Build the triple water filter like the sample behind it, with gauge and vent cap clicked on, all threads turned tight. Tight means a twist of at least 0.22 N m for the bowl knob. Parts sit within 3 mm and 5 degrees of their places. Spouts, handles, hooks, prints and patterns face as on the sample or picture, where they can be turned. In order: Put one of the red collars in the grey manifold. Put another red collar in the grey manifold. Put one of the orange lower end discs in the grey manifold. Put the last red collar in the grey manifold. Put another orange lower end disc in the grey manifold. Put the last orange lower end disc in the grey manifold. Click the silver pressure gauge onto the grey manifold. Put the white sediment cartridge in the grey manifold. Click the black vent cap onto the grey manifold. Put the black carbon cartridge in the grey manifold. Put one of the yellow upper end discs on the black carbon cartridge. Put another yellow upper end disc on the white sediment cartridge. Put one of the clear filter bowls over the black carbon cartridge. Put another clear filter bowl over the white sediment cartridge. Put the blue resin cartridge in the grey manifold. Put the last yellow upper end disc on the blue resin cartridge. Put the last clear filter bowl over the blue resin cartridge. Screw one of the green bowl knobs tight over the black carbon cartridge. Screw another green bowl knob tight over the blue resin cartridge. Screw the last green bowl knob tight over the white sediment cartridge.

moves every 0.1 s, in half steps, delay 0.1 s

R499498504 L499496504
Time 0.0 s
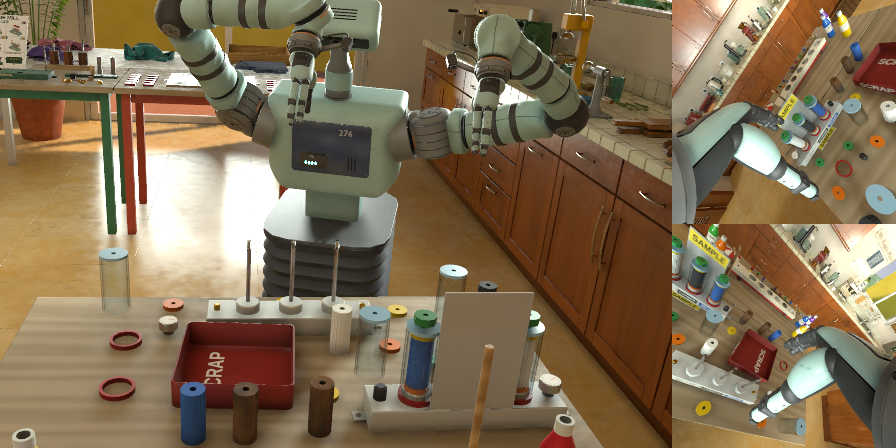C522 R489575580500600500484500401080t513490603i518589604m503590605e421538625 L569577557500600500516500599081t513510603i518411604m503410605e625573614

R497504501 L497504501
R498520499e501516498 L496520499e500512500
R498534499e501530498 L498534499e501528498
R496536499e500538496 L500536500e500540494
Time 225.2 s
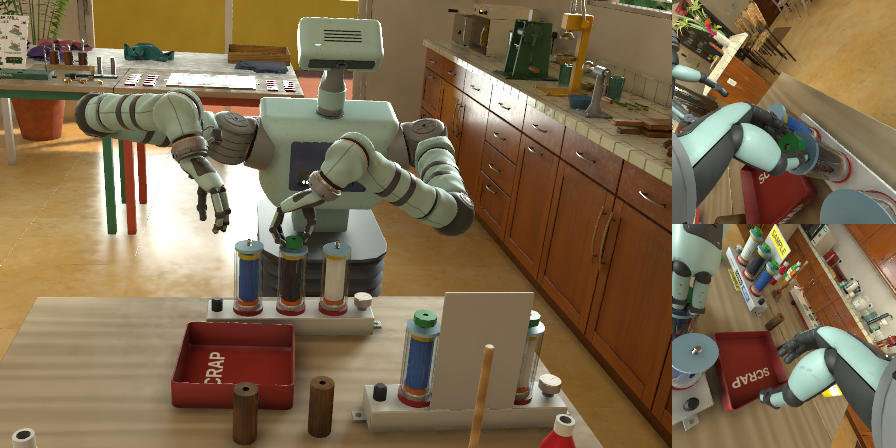C522 R452617542501600500561500421048t513509604i520570605m505569606e383588608 L489632561500600500600500502025t521479604i519441605m504442605e568623589

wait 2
Lt493486496i500507498m501506498
Lt497497500i500502500m500501500
Lt500501500i500499500m500499500
Lt499502500i499499500m500499500
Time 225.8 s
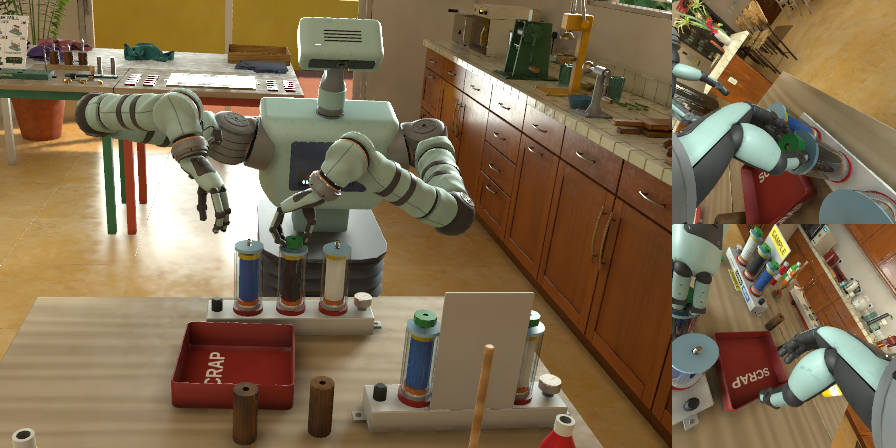C522 R452617542501600500561500421048t513509604i520570605m505569606e383588608 L489632561500600500600500503026t523479604i521440605m504441605e568623589

Lt499502500i500498500m500498500
Lt499503500i500498500m500498500
Lt496508500i500493500m500493500
Lt493511500i500491500m501488500
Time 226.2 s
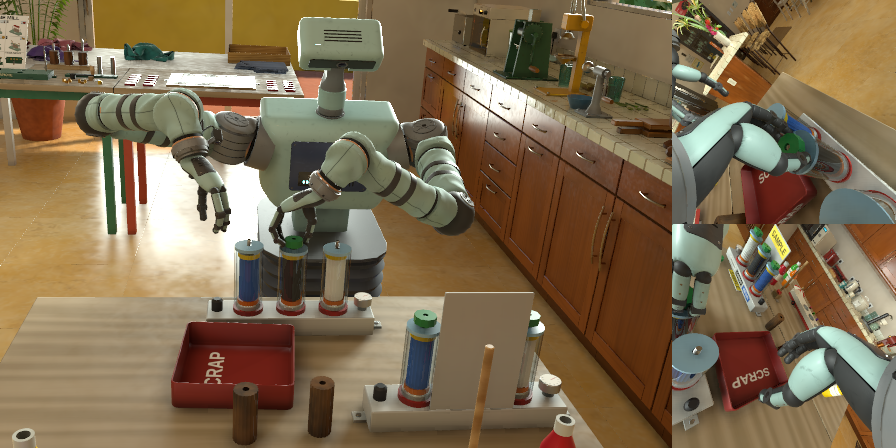C522 R452617542501600500561500421048t513509604i520570605m505569606e383588608 L489632561500600500600500502032t522482604i520438605m504438605e568623589

Lt493508500i500494500m501491500
Lt495504500m501497500
Lt497501500
Lt498500500
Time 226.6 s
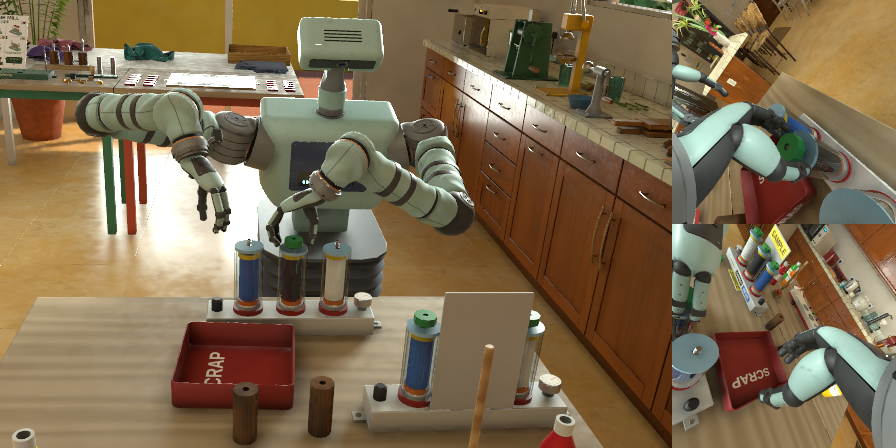C522 R452617542501600500561500421048t513509604i520570605m505569606e383588608 L489632561500600500600500501048t515491605i520431605m505430605e568623589

hold
Lt499500500
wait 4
L503490503
L503466503
L516448504500494500500
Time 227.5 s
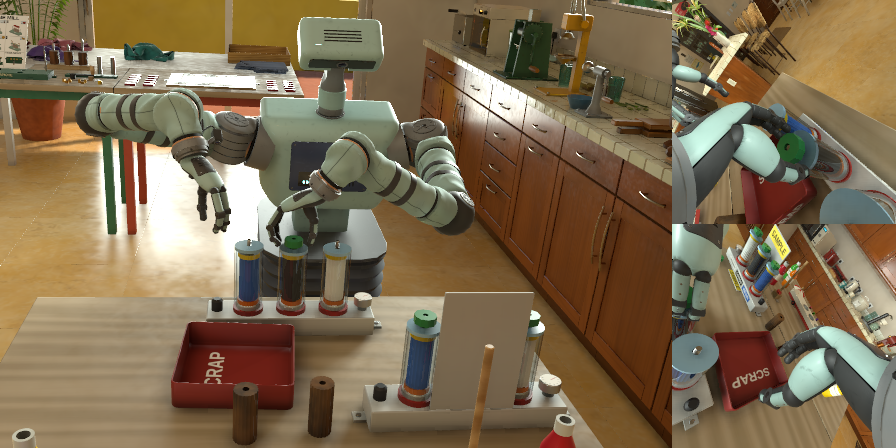C522 R452617542501600500561500421048t513509604i520570605m505569606e383588608 L489631561500600500600500501048t513491605i520431605m505430605e568621588

L550446504500480500500
L583452501500470500500
L599462499500466500500
L603470498500464500500e585488523
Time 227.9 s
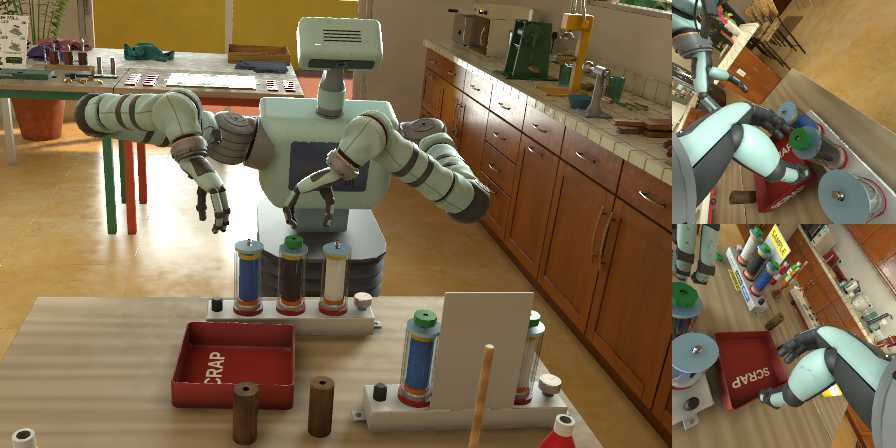C522 R452617542501600500561499421048t513509604i520570605m505569606e383588608 L501620561500600500598500518048t513491605i520431605m505430605e583614590

L603476498500464500500e583492529
L601480497500464500500e581488535
L603480498503464499500e579486540
L603482498503464499500
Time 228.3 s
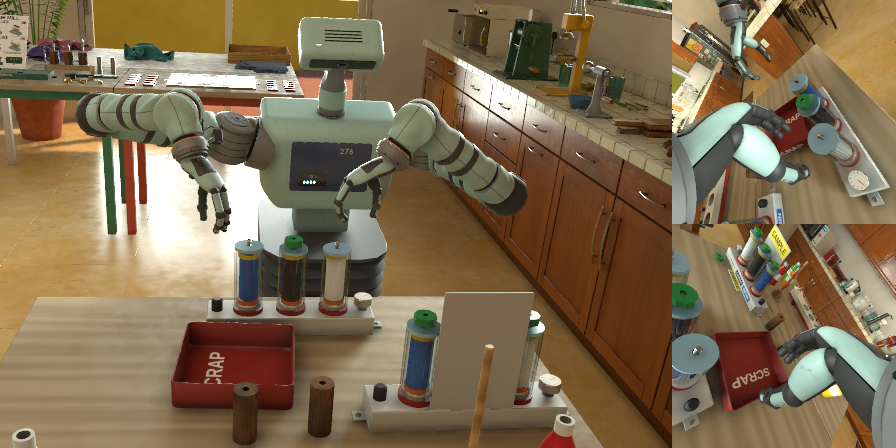C522 R452617542501600500561499421048t513509604i520570605m505569606e383588608 L524615561500600500589500545048t513491605i520431605m505430605e602611598

L603486498500464500500
L603488498500464500500
L605490499501464498500e559492554
L603490498501464498500
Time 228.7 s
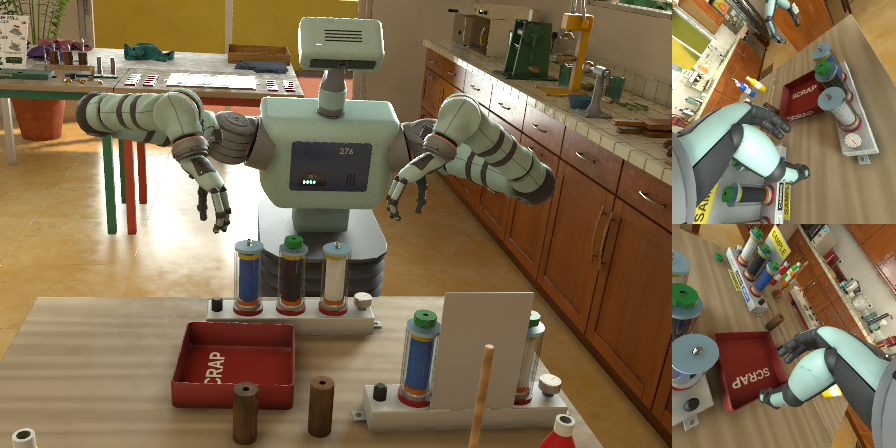C522 R452617542501600500561499421048t513509604i520570605m505569606e383588608 L547613560499600500573501568048t513491605i520431605m505430605e617609611

L603494498501464498500
L601498497501466498500
L595506497500466500500
L584512497498470499500e527508547
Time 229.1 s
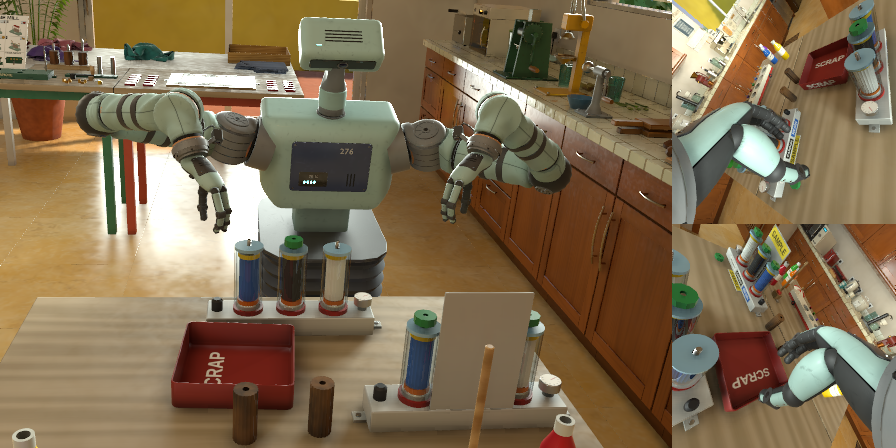C522 R452617542501600500561499421048t513509604i520570605m505569606e383588608 L570613559500600500552500585048t513491605i520431605m505430605e628607625

L558518500499478497500
L532518501501486498500
L513510500501492498500
hold
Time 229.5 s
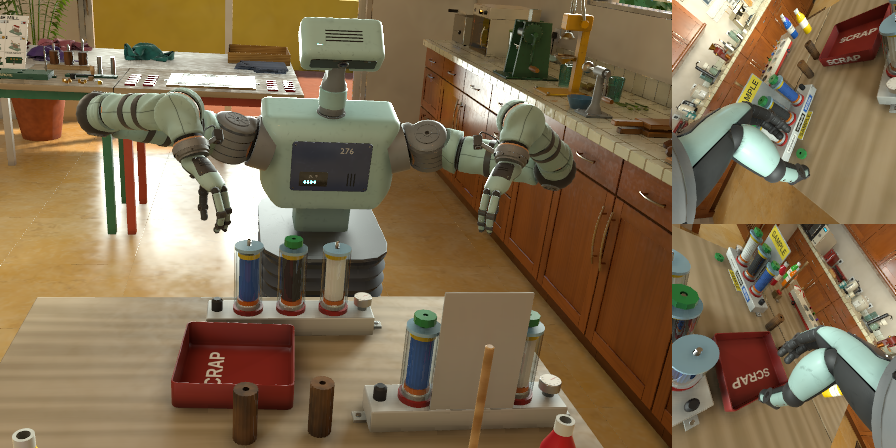C522 R453617542500600500561500421048t513509604i520570605m505569606e383588608 L581617559500600500539500592048t513491605i520431605m505430605e631608631

hold
hold
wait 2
L499496504
L497496503
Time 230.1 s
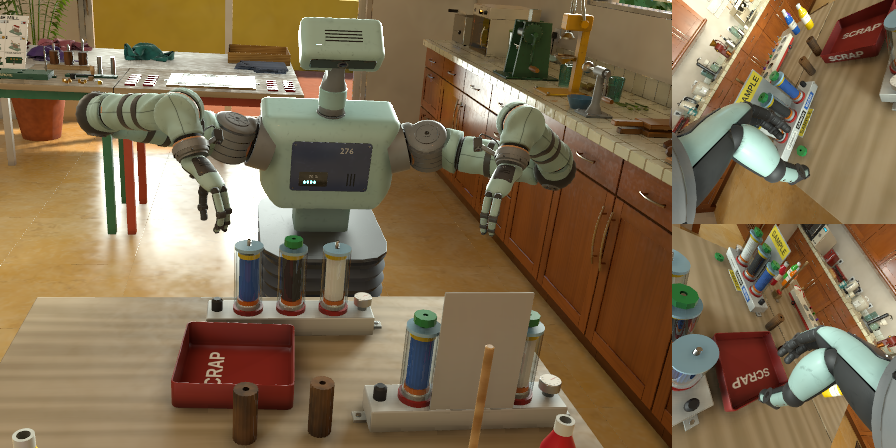C522 R453617542500600500561500421048t513509604i520570605m505569606e383588608 L581617559500600500538500592048t513491605i520431605m505430605e631608631

hold
hold
hold
B497505500
B492517500
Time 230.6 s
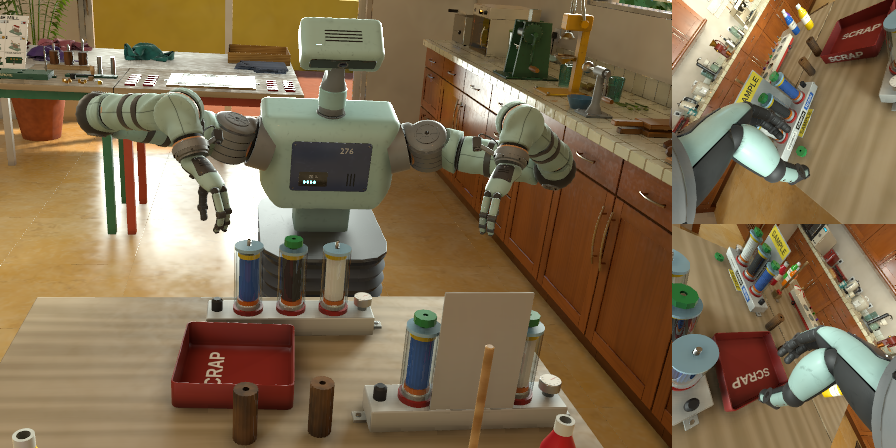C522 R453617542501600500561500421048t513509604i520570605m505569606e384588609 L581617559501600500538500592048t513491605i520431605m505430605e631608631

B485530500
B480540500
B477545500
B478544500
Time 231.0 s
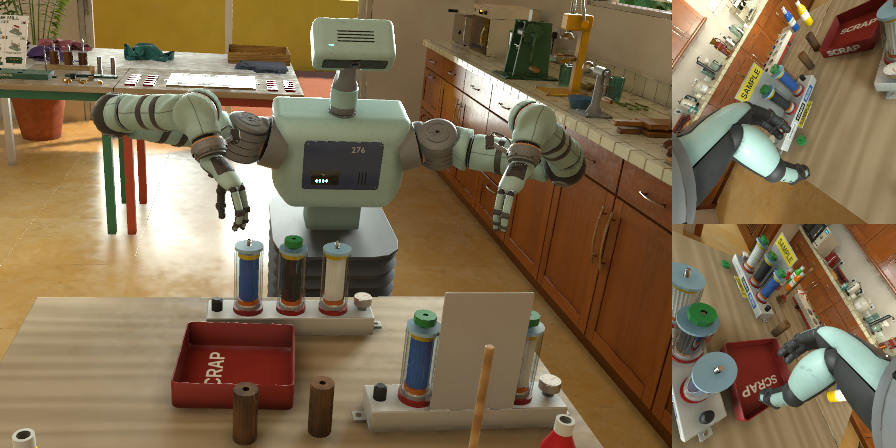C522 R466617551501600500561499421048t513509604i520570605m505569606e399588619 L594617568501600500538500592048t513491605i520431605m505430605e647608642

B482536501
B488524501
hold
hold
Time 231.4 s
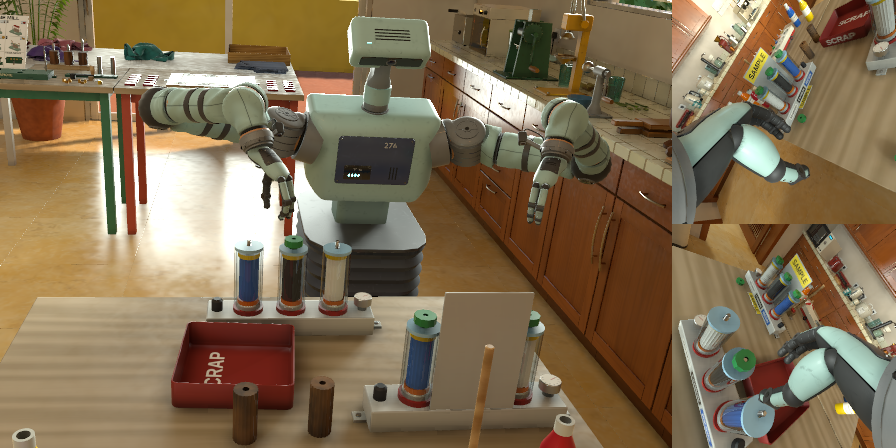C522 R480617561500600500561500421048t513509604i520570605m505569606e410588626 L609617578500600500538500592048t513491605i520431605m505430605e657608648

hold
hold
hold
hold
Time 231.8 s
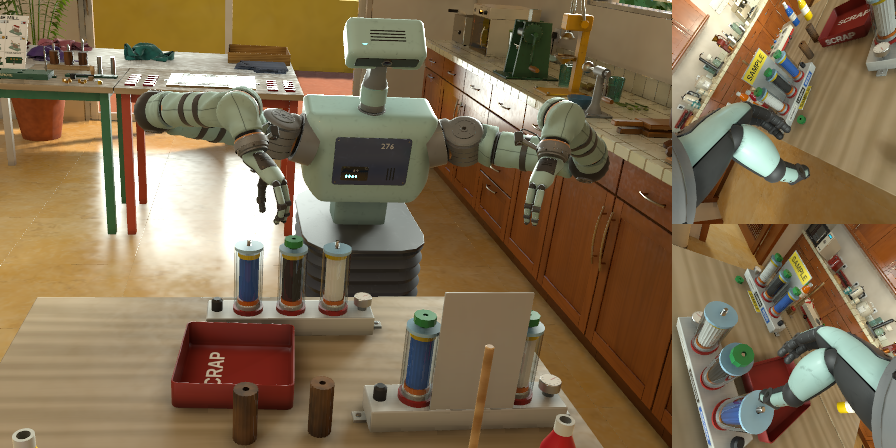C522 R478618559501600500561500421048t513509604i520570605m505569606e409588626 L606617576501600500538499592048t513491605i520431605m505430605e657608649

hold
hold
hold
hold
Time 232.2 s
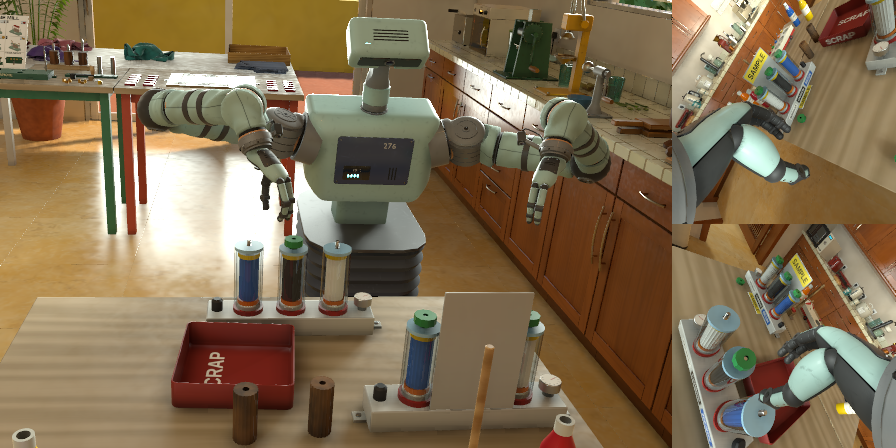C522 R479617560500600500561500421048t513509604i520570605m505569606e410588626 L607617577500600500538500592048t513491605i520431605m505430605e657608649

R526502512500496500500
R552508520500490500500
R574518525500486500500
R589526531500484500500
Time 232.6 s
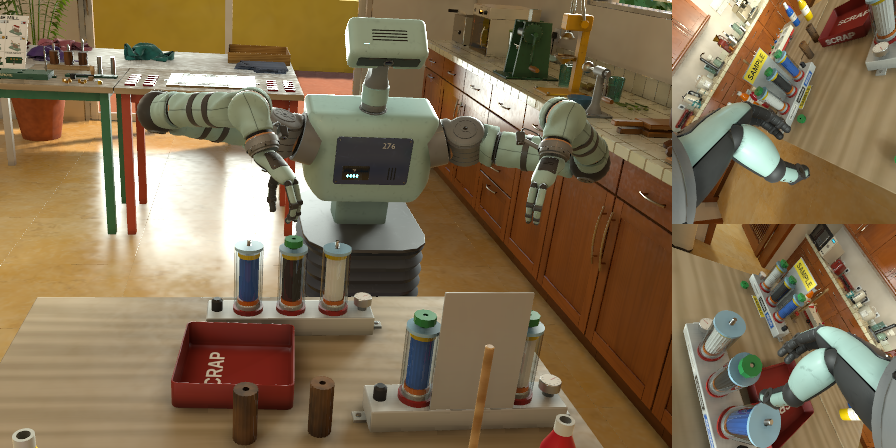C522 R489620563500600500566500425048t513509604i520570605m505569606e412589621 L607617577501600500538500592048t513491605i520431605m505430605e657608649

R594530533500482500500
R594532533500482500500
R594532533500482500500
R594532533501482498500
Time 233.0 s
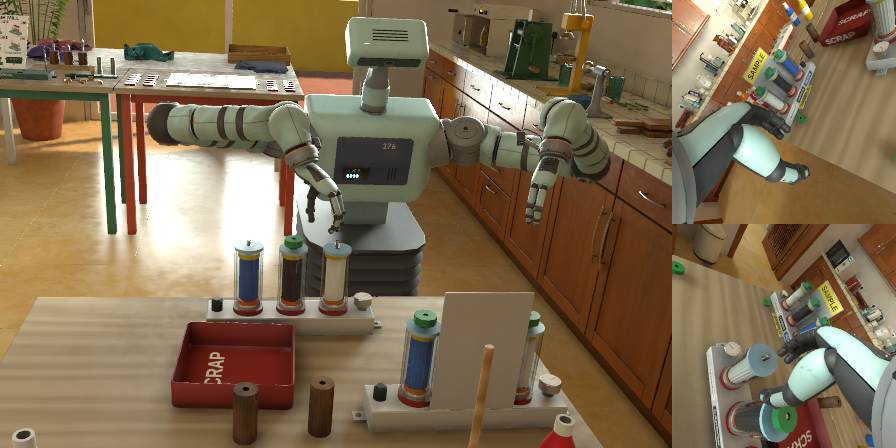C522 R507627569500600500574500433048t513509604i520570605m505569606e423593608 L607617577501600500538500592048t513491605i520431605m505430605e657608649

R594534533499482497500
R592534532498480499500
R592534532500480500500
R592534532501482498500
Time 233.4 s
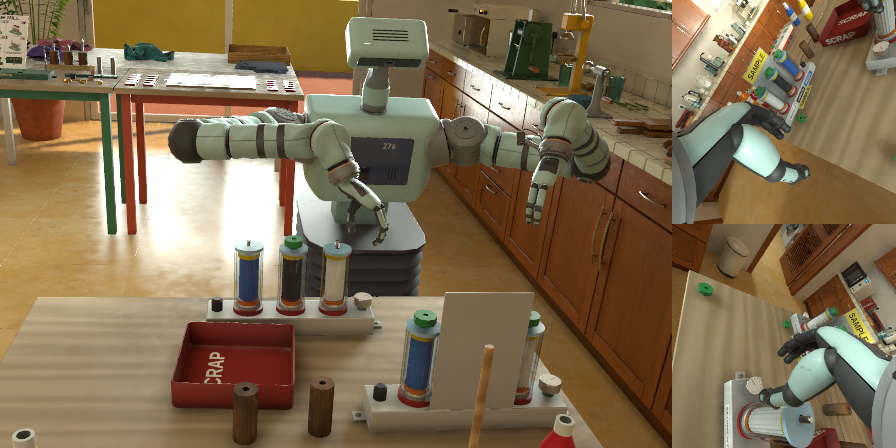C522 R529635576499600500584500445048t513509604i520570605m505569606e438599597 L607617577501600500538500592048t513491605i520431605m505430605e657608649

R592536532499482497500
R590536534499482497500
R591536532501482498500
R589538531500482500500
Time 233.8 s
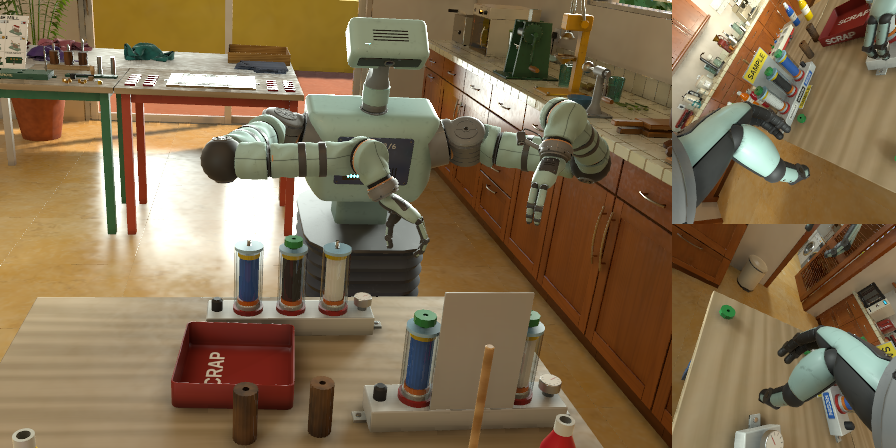C522 R550643584500600500590500457048t513509604i520570605m505569606e457606590 L607617577501600500538500592048t513491605i520431605m505430605e657608649

R589540531498482499500
R589542531499482497500
R588544529501482498500
R586546528501484498500
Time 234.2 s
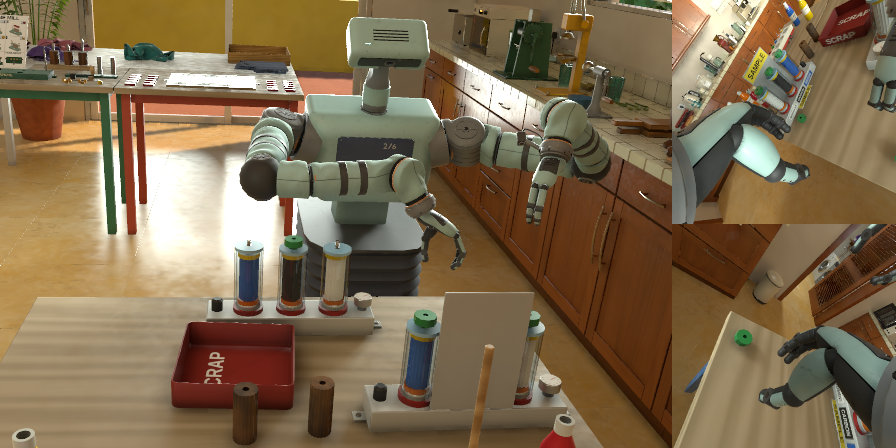C522 R570653591500600500596501471048t513509604i520570605m505569606e477613589 L607617577501600500538500593048t513491605i520431605m505430605e657608649

R579548528499484497500
R568550523498484499500
R542544514498490499500
R517536506499494497500
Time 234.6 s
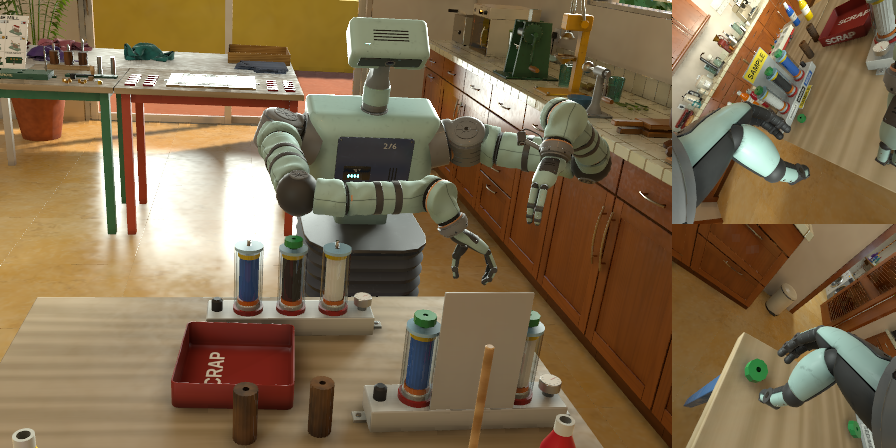C522 R587665597499600500598501483048t513509604i520570605m505569606e492621593 L607617577500600500538500593048t513491605i520431605m505430605e657608649

R501520503
hold
hold
hold
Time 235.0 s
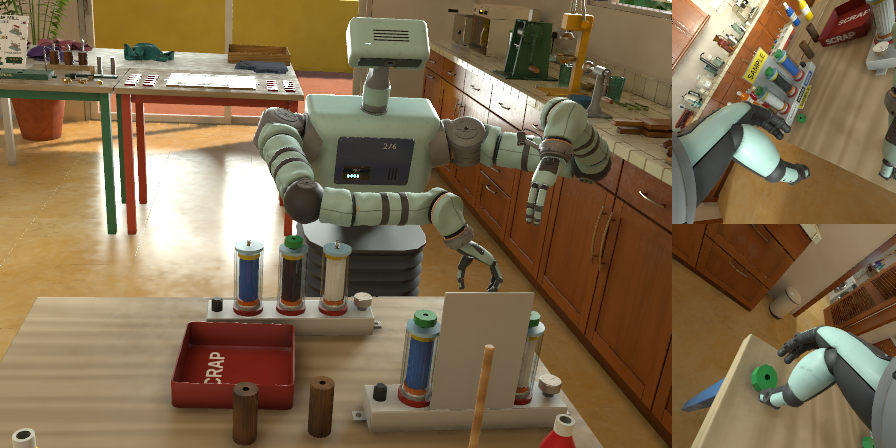C522 R588669597500600500599500484048t513509604i520570605m505569606e492623594 L607617577500600500538500592048t513491605i520431605m505430605e657608649

hold
hold
hold
R496496500
hold
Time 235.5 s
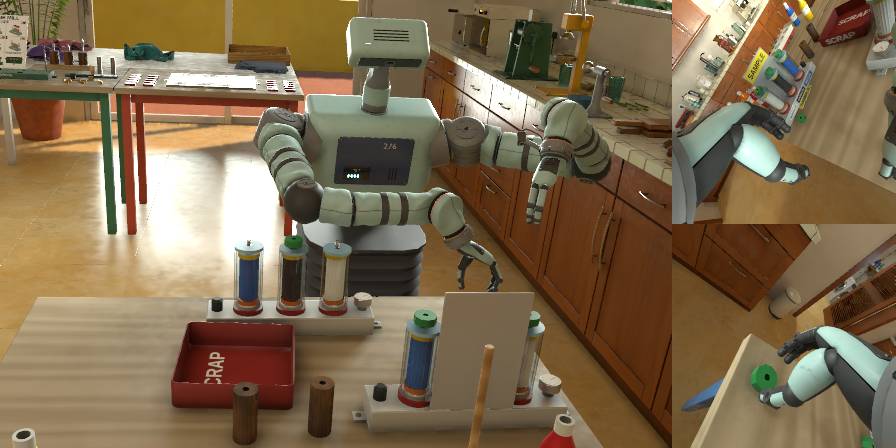C522 R588669597500600500599500484048t513509604i520570605m505569606e492623593 L607617577500600500538500592048t513491605i520431605m505430605e657608649

hold
R497498501
hold
R497504501
R497518503
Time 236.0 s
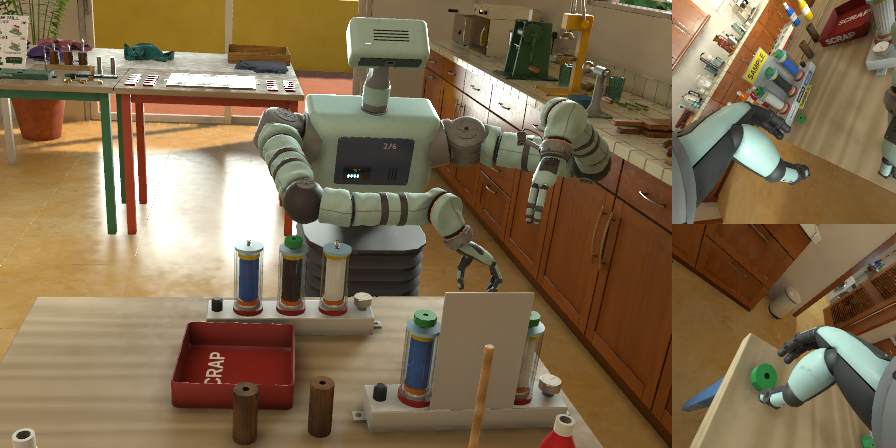C522 R588669596500600500599500484048t513509604i520570605m505569606e491623594 L607617577500600500538500592048t513491605i520431605m505430605e657608649

R497528503t500506500i500495500m500495500
R497528501
R497520501i500495500m500494500
Rt500504500i500495500m500494500
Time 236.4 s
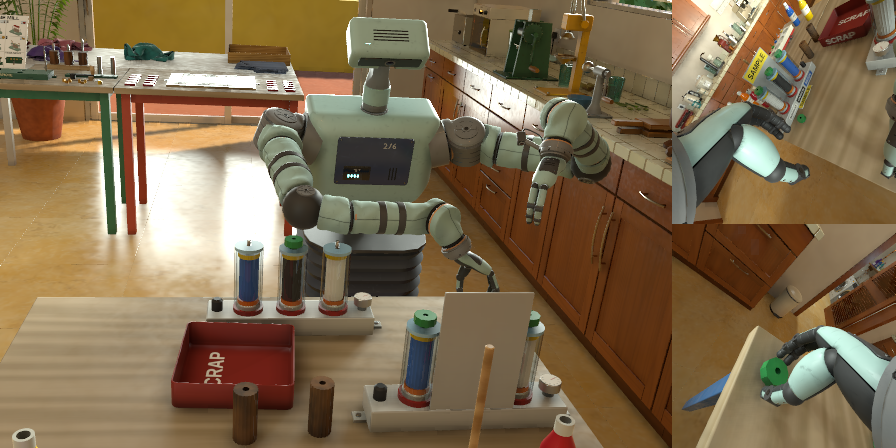C522 R588676596500600500599500484039t513514604i520565605m505565606e491627595 L607617577500600500538500592048t513491605i520431605m505430605e657608649

Rt500504500i500495500m501494500
Rt500504500i500495500m501494500
Rt500504500i500495500m500494500
Rt500499500i500494500m500499499
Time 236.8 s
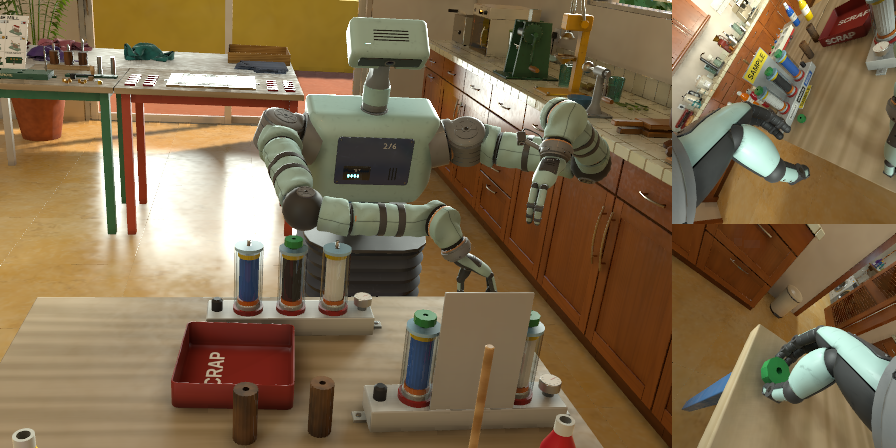C522 R588676596500600500599500484031t513516605i520560606m506559606e491628595 L607617577500600500538500592048t513491605i520431605m505430605e657608649

Ri500497500
Rt501510498i500496499m500494498
Rt502521495i499493498m499490497
hold
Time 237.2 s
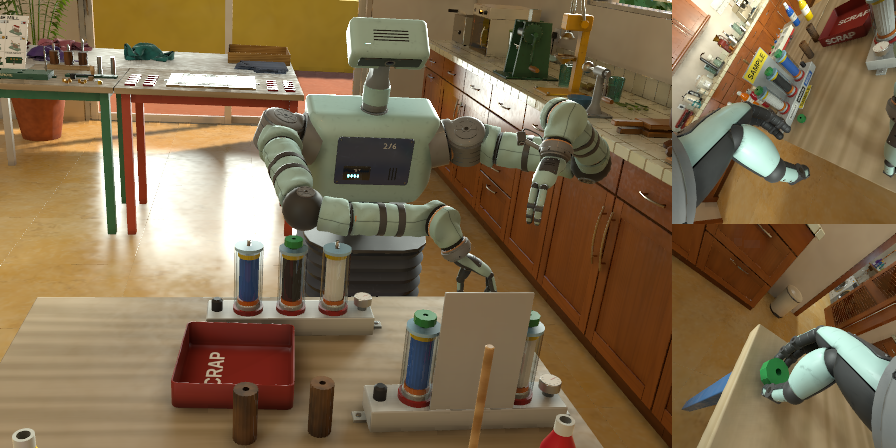C522 R588676596500600500599500484028t513517604i520558606m505557605e491628595 L607617577500600500538500592048t513491605i520431605m505430605e657608649

R495484502i499492498m500491497
R491460501t501518496i499491498
R474440495i499490497m500491497
R449430487t501519495
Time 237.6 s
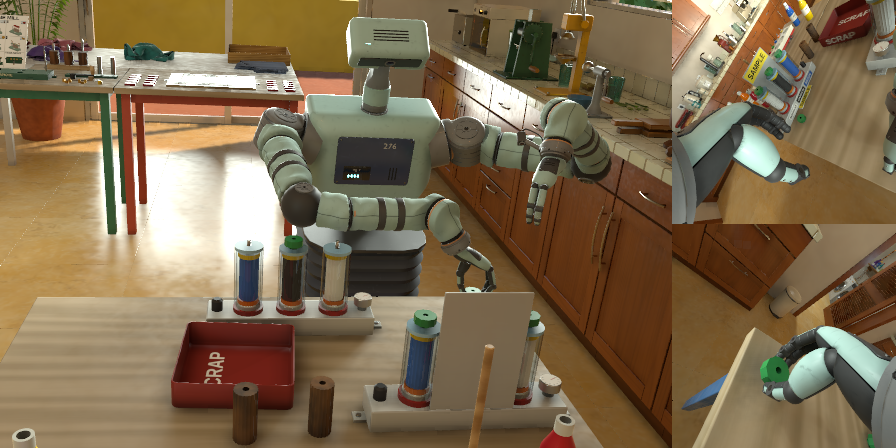C522 R585669596500600500599500484027t513518604i520558606m505557605e488623593 L607617577500600500538500592048t513491605i520431605m505430605e657608649

R430428482t502522494i498489497m499489496
R420432479t502524493i498488497m500489496
R417438477t502525493m500488496
R413442476
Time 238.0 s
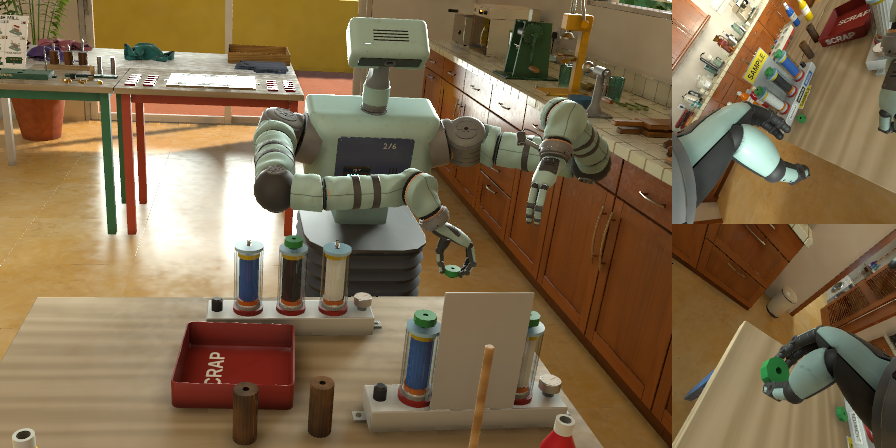C522 R569654591501600500599499484026t513518604i520558605m505556605e472614589 L607617577500600500538500592048t513491605i520431605m505430605e657608649

R411446475i498488496
R409448475
R408450476
R408452476
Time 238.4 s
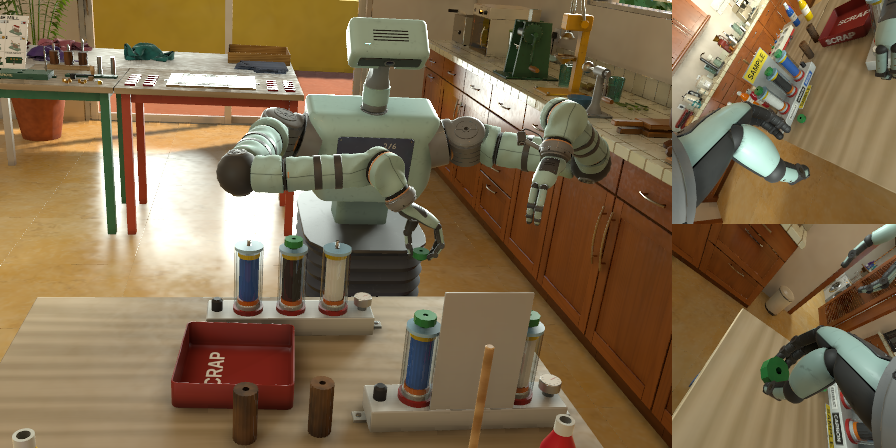C522 R550643585501600500599499484026t513518604i520558605m505556605e453607591 L607617577500600500538500592048t513491605i520431605m505430605e657608649

R407454474
R405456473
R405458473
R405458473
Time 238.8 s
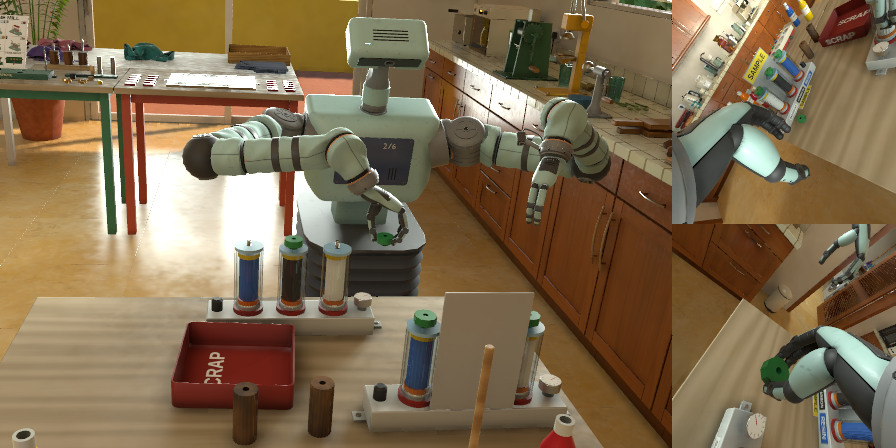C522 R529634578501600500599499484026t513518604i520558605m505556605e436602598 L607617577500600500538500592048t513491605i520431605m505430605e657608649

R405460473
R404462472
R402464472
R404466472
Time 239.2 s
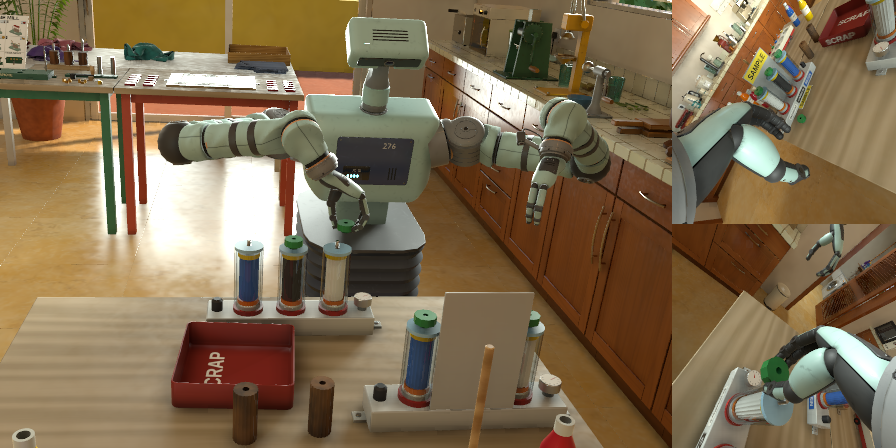C522 R508626572501600500599499484026t513518604i520558605m505556605e423599608 L607617577500600500538500592048t513491605i520431605m505430605e657608649

R404470472
R402472472
R399478473
R399482473
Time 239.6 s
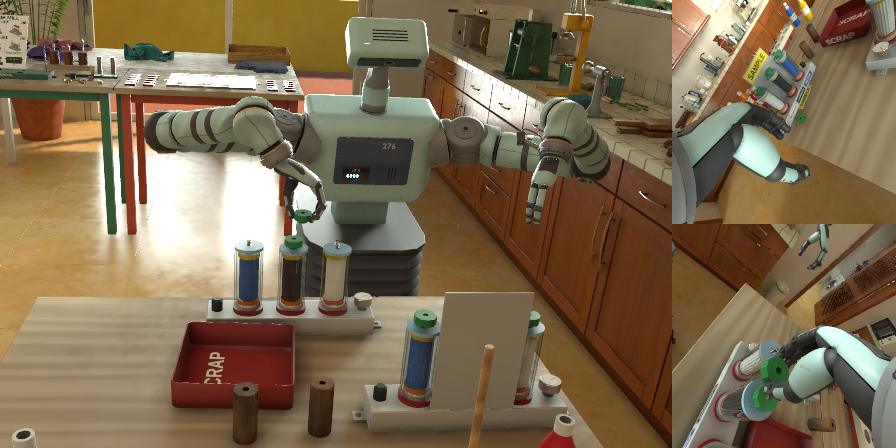C522 R487620565501600500599499484026t513518604i520558605m505556605e414596616 L607617577500600500538500592048t513491605i520431605m505430605e657608649

R404496472
R411514475
R436528482
R469534493
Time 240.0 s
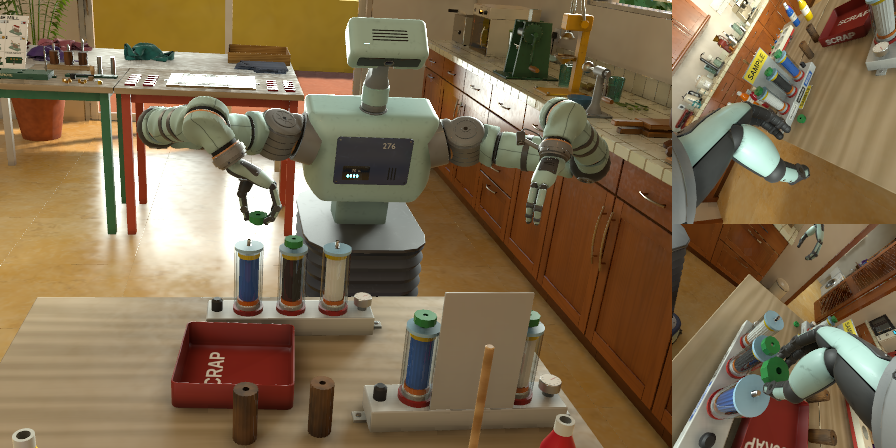C522 R469623559501600500599499484026t513518604i520558605m505556605e410597622 L607617577501600500538500592048t513491605i520431605m505430605e657608649

R490526498
R499510502
hold
hold
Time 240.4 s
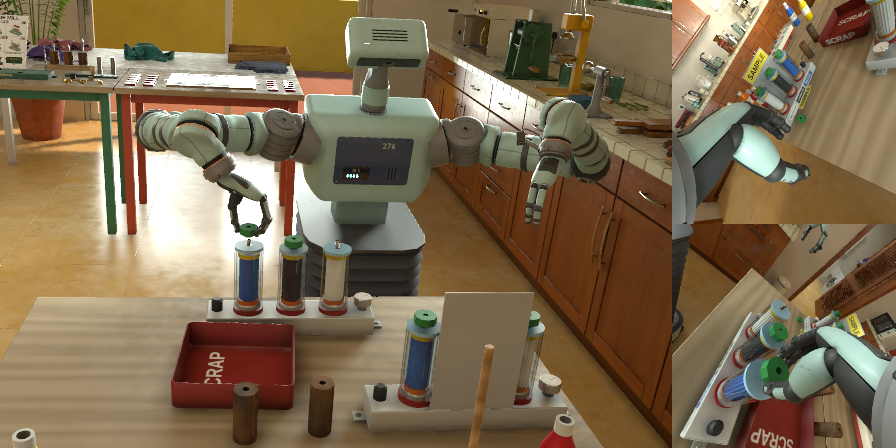C522 R467627559500600500599500484026t513518604i520558605m505556605e409598622 L607617577501600500538500592048t513491605i520431605m505430605e657608649

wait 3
R503496503
hold
R501498503
hold
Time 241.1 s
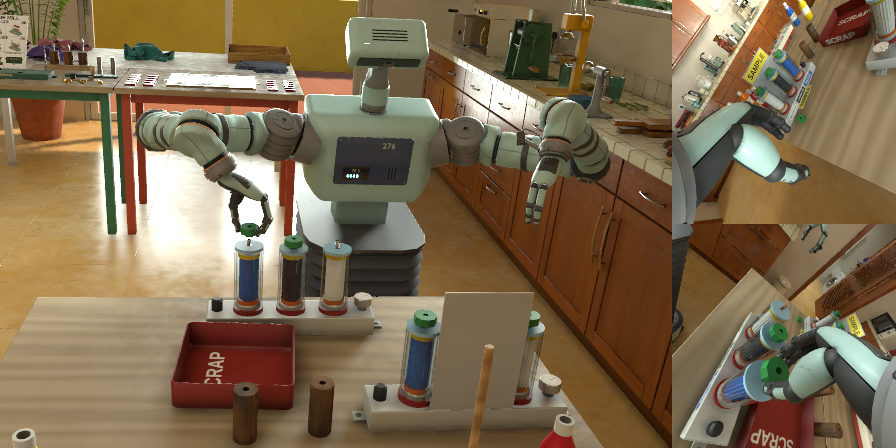C522 R468627559500600500599500484026t513518604i520558605m505556605e410598622 L607617577501600500538500592048t513491605i520431605m505430605e657608649

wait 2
R501498498
R500500494m500488494
R500504496
R500506500
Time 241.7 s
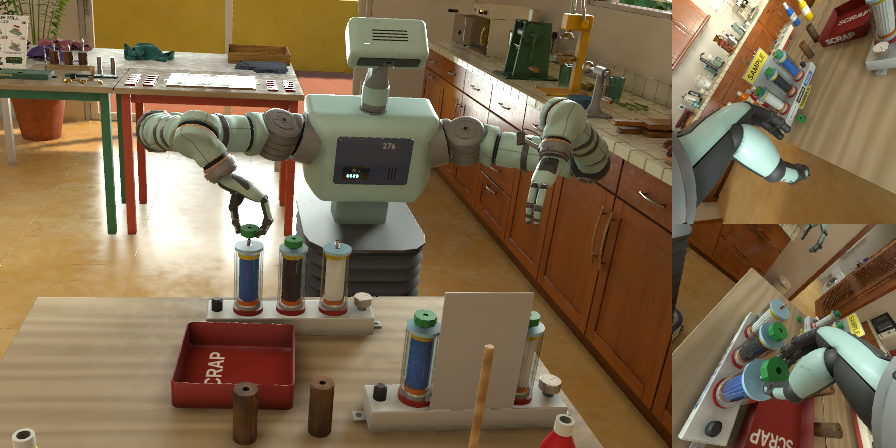C522 R468627558500600500599500484026t513518605i520558605m505556605e410599621 L607617577501600500538500592048t513491605i520431605m505430605e657608649

R501506503
R501508503
R499508502
R499506502
